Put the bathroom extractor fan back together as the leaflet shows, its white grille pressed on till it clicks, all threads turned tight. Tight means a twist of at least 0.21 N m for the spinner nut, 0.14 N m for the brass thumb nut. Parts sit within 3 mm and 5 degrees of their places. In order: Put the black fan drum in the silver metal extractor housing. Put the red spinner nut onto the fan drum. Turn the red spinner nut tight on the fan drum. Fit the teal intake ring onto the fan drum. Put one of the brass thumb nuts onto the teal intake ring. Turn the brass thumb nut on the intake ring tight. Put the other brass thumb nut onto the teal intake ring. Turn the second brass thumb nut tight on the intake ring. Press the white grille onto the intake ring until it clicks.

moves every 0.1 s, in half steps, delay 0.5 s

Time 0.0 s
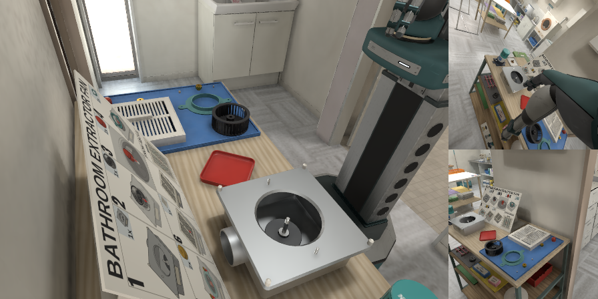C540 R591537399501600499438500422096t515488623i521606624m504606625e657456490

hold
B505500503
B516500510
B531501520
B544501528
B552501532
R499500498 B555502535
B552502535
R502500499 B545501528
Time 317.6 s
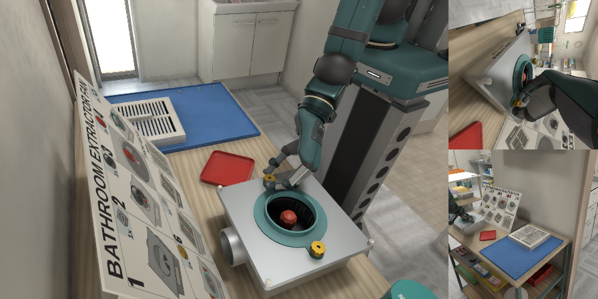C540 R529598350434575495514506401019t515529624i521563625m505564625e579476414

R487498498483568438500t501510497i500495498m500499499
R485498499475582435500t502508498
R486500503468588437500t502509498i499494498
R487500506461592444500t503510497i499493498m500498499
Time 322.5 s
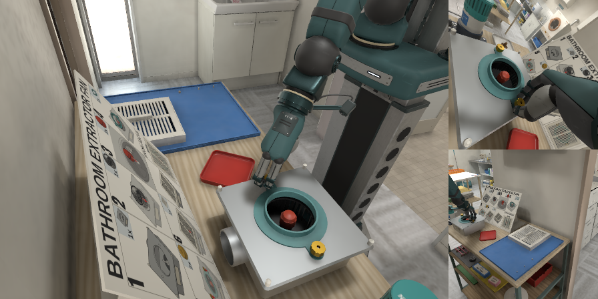C540 R528598350498600499438498422014t515531624i521561625m504561624e576475416

R501504510467542478500t503508498i500495499
R501504504489514491500t504511497i499494498
Rt504513497
hold
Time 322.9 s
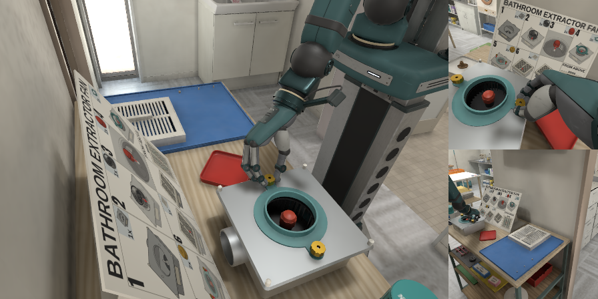C540 R527598351517587453403507477014t514532624i521561625m504561624e574475417

Rt503509498i500496499
R502502499504496501500t501503499i500499500m500499500
R501502497510490503500t500499500i500501500m500501500
R501500496521476512500t500497500i500503500m500503500
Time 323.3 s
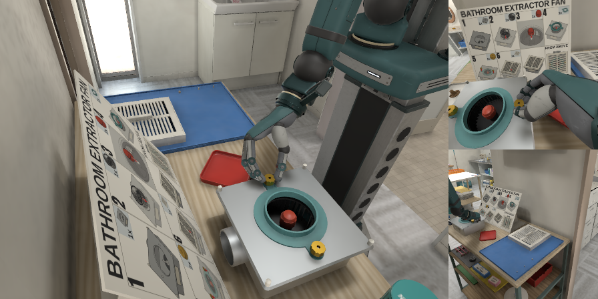C540 R527598352513572432402518500016t514530624i521561625m504561624e573477417

R500500494535460522500t500496500i500504500m500505501
R501498489547438532500m500504501
R504496486554422540500m500504501
R506496485554414545500i500502500
R506496487551410548500t501500500
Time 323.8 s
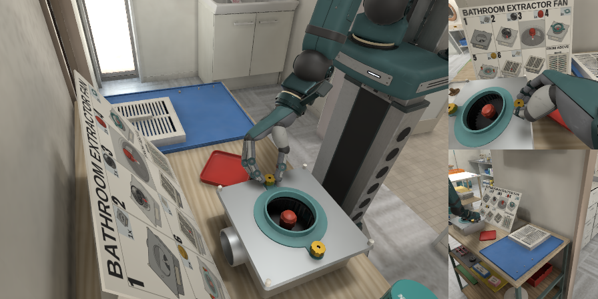C540 R527598351514574435401516497017t513529624i521562625m505561624e573477417

R509498490546408552500
R513500494539408556500t502500500i500501500m500501501
R514500497530410564500
R515502501524416568500
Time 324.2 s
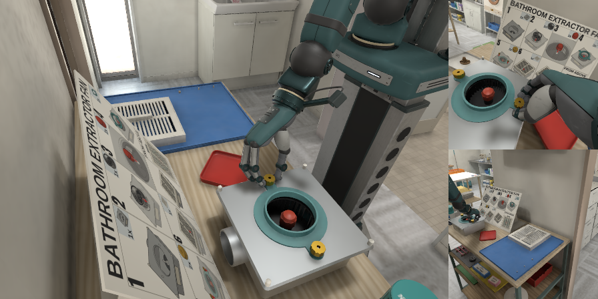C540 R527598351515594470409501458024t513526624i521565625m505565624e575475418

R511502502517430566500
R510504503511448556500
R505502502505472532500
R503502501502490512500
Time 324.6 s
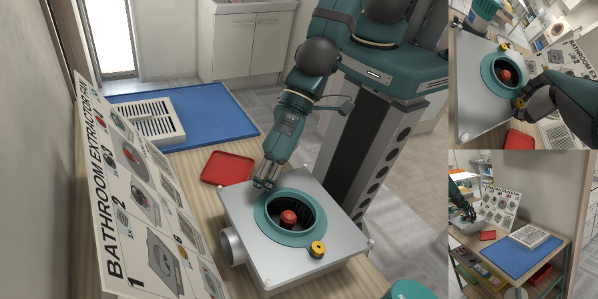C540 R527598350482598506458498409026t514526624i521567625m505567625e577475416

hold
hold
R500502500499502498500t500505500i500496500m500495500
hold
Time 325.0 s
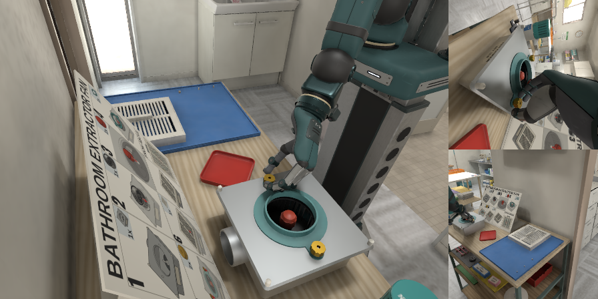C540 R528598350437578497510504401026t515526624i521567625m505567626e579475414

R498500501501504496500t500505500i500496500m500494500
R497498499499506492500t500499500i500495500m499495500
R495498498498516482500t500499500i500498500
R493498498495528468500t500505499i500498499m500499499
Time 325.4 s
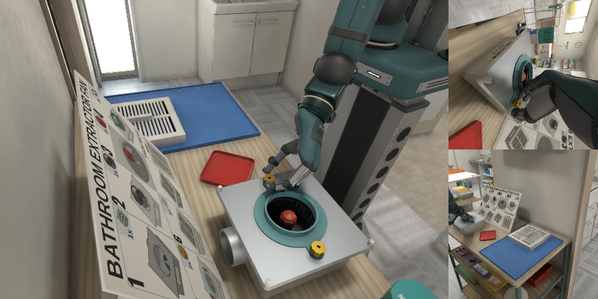C540 R528598350433574495514506401026t515526624i521567625m505567626e579476414

R491498499489550451500t501512497i500496498m500499498
R489498498484570436500t501514496i500493497m500498498
R487498500475582435500t502511497m500497499
R486500503468588439500t503509498i500494499
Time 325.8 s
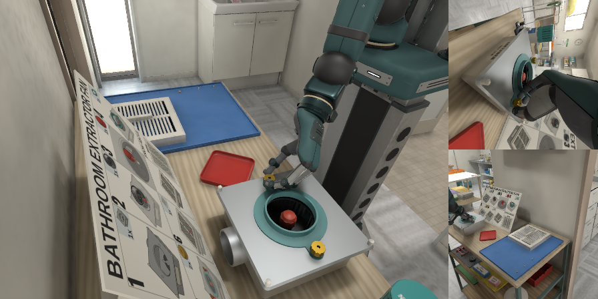C540 R528598350436577496512505401017t515529625i521563626m504561626e579475414

R487500506461592444500t504510498i499494499m501496499
R491500510454592448500t504509498i499495499m501497499
R494502513449590452500t505510497i499494498
R494504515444588456500t504511497i499493498
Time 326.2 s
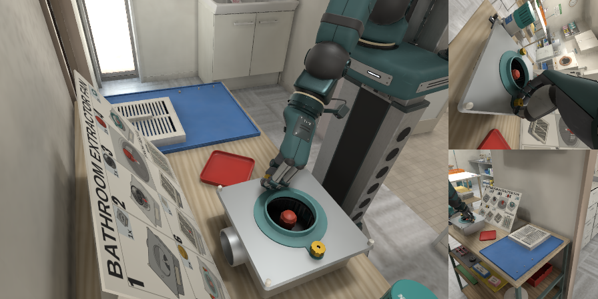C540 R528598350468594507476499403014t514531624i521561625m504560624e578475415

R497506516441580459500m500495498
R499506515445568464500t505511497
R501504508466542476500m500496499
R501504504489514491500
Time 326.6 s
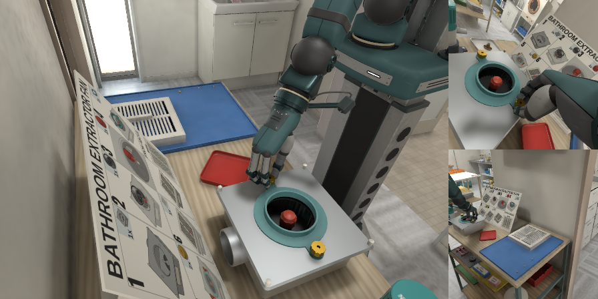C540 R527598350510598484419499441014t513532624i521561625m504560625e575475417

hold
R502502499t507513496
Rt506510497i500495498m499497499
Rt502504500i500498500m500499500
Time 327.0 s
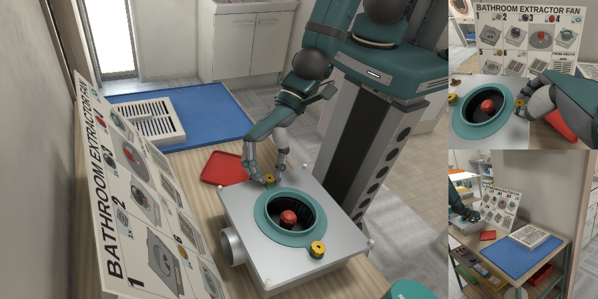C540 R527598351515576437401514494015t513531624i521561625m505561625e573476417

R503504501502498499500t500499500i500501500m500501500
R503504501504496501500t499497500i500503500m500504500
R502502499507494502500t500496499i500505499m500505500
R501502497513484508500t500497500i500504500m500505501
R500500494524472515500t500498500m500505501
R499498490538452525500m500505502
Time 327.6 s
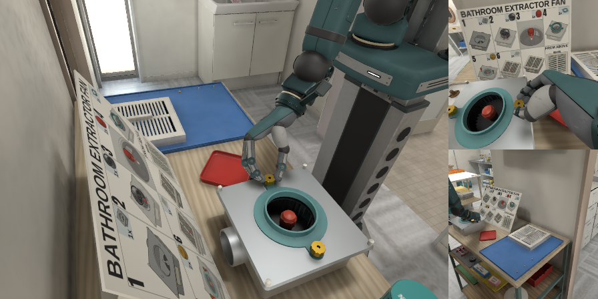C540 R527598352513572432402518500016t513529624i521561625m505561624e573477417

R500496487550432535500m500506502
R502496487552422539500
R504496488549420542500i500501500m500501501
R507498489543418544500t501500500m499499500
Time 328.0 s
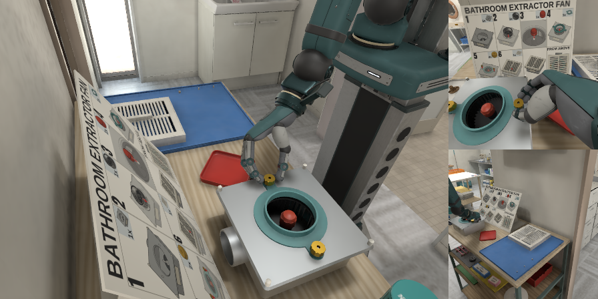C540 R527598352515576437401515495023t513526624i521565625m505562623e573476417

R509498490538420544500t502501500
R509498495531432540500
R508498497520448533500
R506500498511470519500
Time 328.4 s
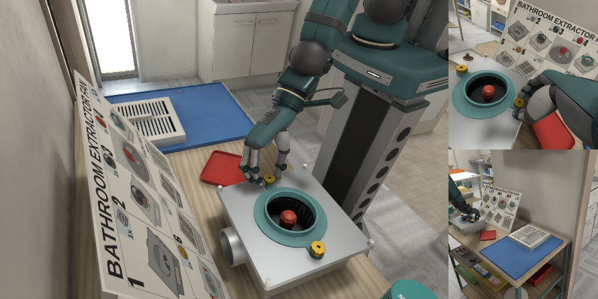C540 R527598351514596475412501453027t513525624i521566625m505568625e575475417

hold
hold
hold
Rt501505500i500495500m500495500
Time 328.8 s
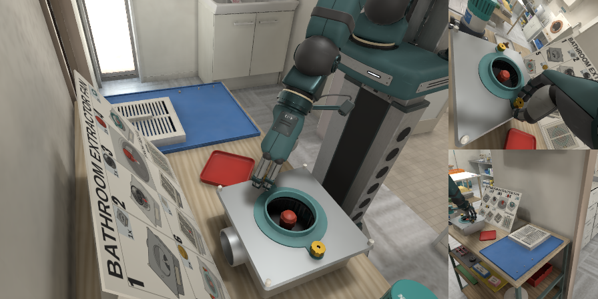C540 R527598350487599505453498412027t514525624i521567625m504567625e577475416

hold
Ri500495500m500495500
Rt500501500i500495500m500495500
Rt500499500i500499500m500495500
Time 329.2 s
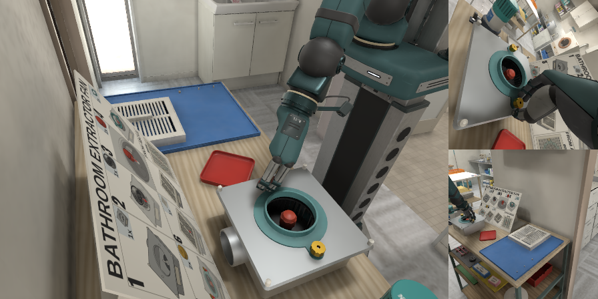C540 R527598350477597507465499406026t514526624i521567625m504567625e577475416

Rm500495500
Rm500495500
Rt501506499i500494499m500499499
Rt501513497i500490497m500497498
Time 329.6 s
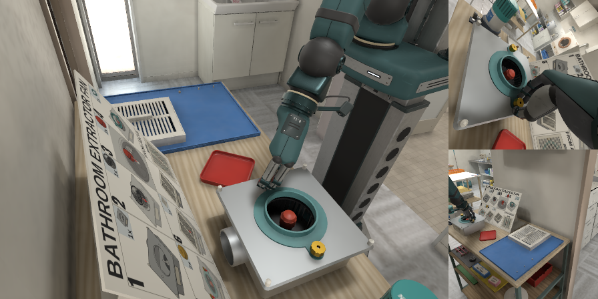C540 R527598350478597507465499406018t515529624i521563626m504562625e577475416

Rt501511497i500491497m500498498
R500500500497504499500t501512497i499491497m500497498
R500500500495510493500t501513496i499490497m500496498
R498498501494516489500t502515495i499489496
R496500501492524484500
R496500501490528482500t503514496
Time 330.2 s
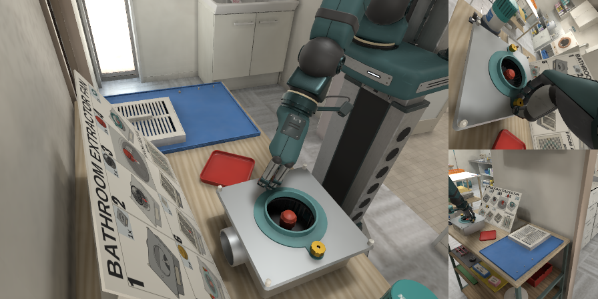C540 R527598350478597507465499406013t515530624i522561626m504558625e577475416

R497500503490528482500
R497500503488528483500
R497500503488528485500
R495500504488528485500
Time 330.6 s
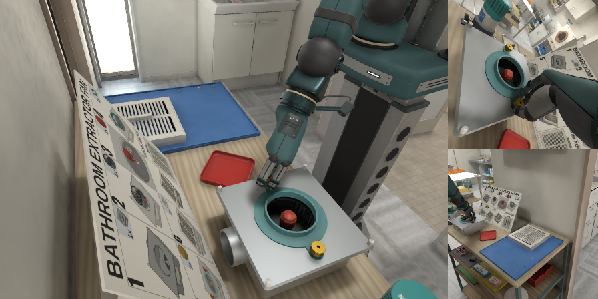C540 R527598350484599506456498410013t514531624i522560625m504557625e577475416

R496500506487528486500t505516495i498489496m501495498
R496500506487528486500t506518494i498487495m501494497
R496500506487528486500t507520493i498486494
R498500505485528486500
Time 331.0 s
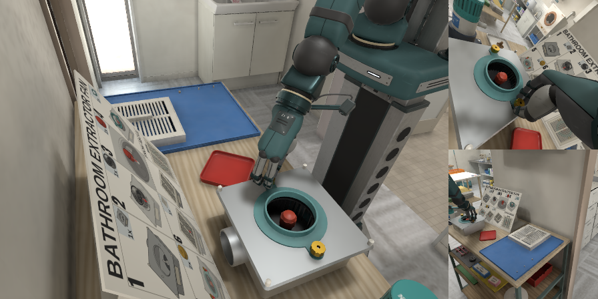C540 R527598350498600499438498422012t513531624i522560625m504558625e576475416

R499500504485528486500i499485494
R499500504485526488500
R499500504488520489500
R499500503493514492500
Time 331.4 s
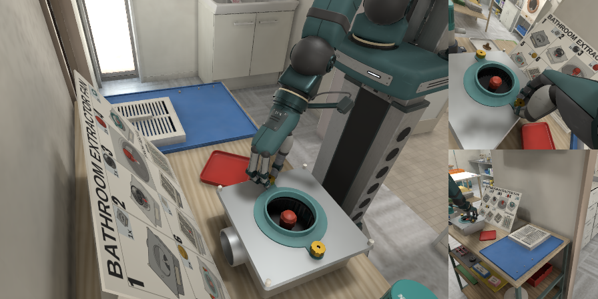C540 R527598350508599488422499437012t512531624i521560625m504557624e575475417

R499500503497506497500
Rt509520493
hold
hold
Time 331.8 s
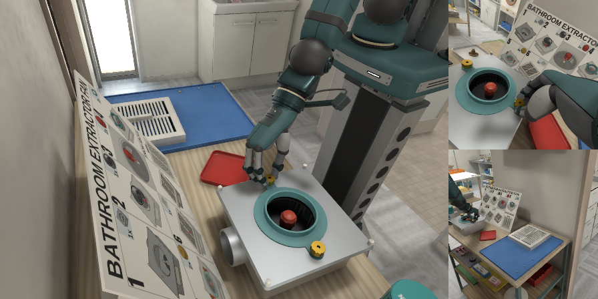C540 R527598351514596474412501453011t512532623i520560625m504557624e575475417

Rt505510497i500492497m500497499
Rt499500500i500499500m500499500
R500500500501498502500t500498500i500502500m500502500
R500500500503494503500t500496500i499504500m500504500
R501500497508486506500t502495500i500506500m500509500
R501498496515476512500t503496501i500505500m500509501
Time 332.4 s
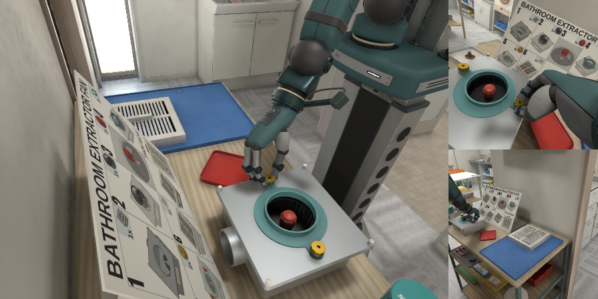C540 R527598351515595472410502457012t512532623i521561625m504557624e575475418

R502498495522458522500t503498501m500505501
R504498494529444530500i500501500
R506498494531436536500
R508500493528436537500
R507500495522446533500
